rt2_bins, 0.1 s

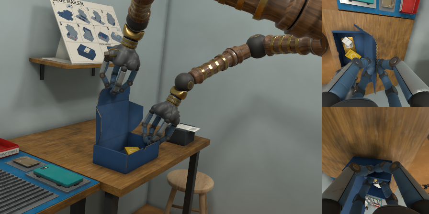R 741 -36 862, 26 36 -89, -71 70 8, 10, tips 0 -15 177, 14 -5 174, -2 15 178, -16 4 178. L 846 109 1072, 30 2 -96, 64 73 21, 4, tips 0 12 177, 12 -1 177, 1 -12 177, -11 1 177. Base. Camera 54 1140 1309, 47 -85 -21, -86 -50 11

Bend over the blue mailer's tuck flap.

0 128 128 128 128 128 128 255 128 129 128 128 128 128 128 128 128 128 128 128 125 128 128 129 113 127 255 128 128 128 128 128 128 128 128 128 128 128 128 128 128 128
